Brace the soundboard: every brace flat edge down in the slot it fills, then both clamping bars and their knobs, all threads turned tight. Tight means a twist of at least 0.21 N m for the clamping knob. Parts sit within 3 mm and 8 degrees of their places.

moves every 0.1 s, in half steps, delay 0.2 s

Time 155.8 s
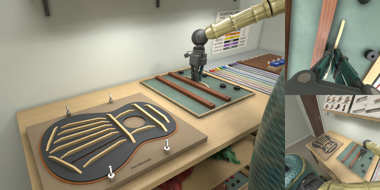C527 R575619534500600500584500554006e677512496

R489440483500496500500e508482489
R478442468500490500500e501480489
R459454449500482500500e482474491
R445468430500474500500e466474496
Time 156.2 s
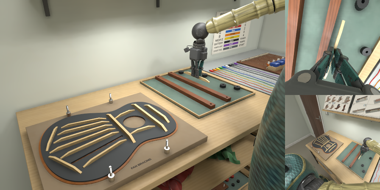C527 R572608531500600500582500557006e679507493

R437480419500470500500e455476499
R437490414498470499500e450476500
R435496413498472499500e444480502
R434500415499472502500e443482501
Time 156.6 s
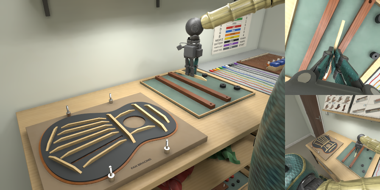C527 R559603514500600500568499573006e669501492

R434500415499470502500e439482499
R436500416499470502500e435484499
R434500415499472502500e433484498
R434500415497472501500e429486496
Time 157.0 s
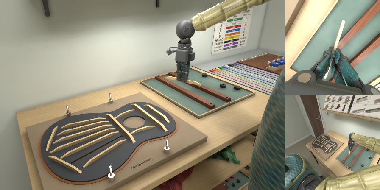C527 R545603495500600501550499587006e655497492

R435500413498470499500e426488495
R434500415500470500500e425488492
R434500415499472502500e423490491
R434500415499472502500e422492488
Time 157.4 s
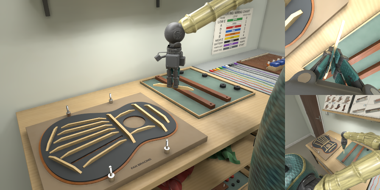C527 R531603477501600501530499596006e638493490

R436502416499470502500e421496487
R436500416499470502500e420498485
R434500415497472501500e419498482
R433500417497472501500e416502478
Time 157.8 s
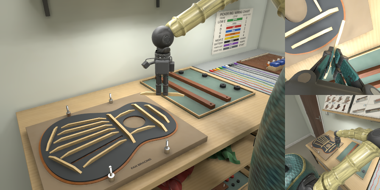C527 R517603458500600501508499600006e620491487

R433500417499470502500e417504476
R436500416499470502500e419504473
R436500416500472500500e418506470
R434500415500472500500e418510467
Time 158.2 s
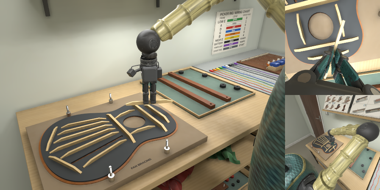C527 R502603439500600500485500599006e601492481

R434500415499470502500e420512467
R436500416499470502500e421514465
R436500416499472502500e423516461
R436502416499472502500e422520459
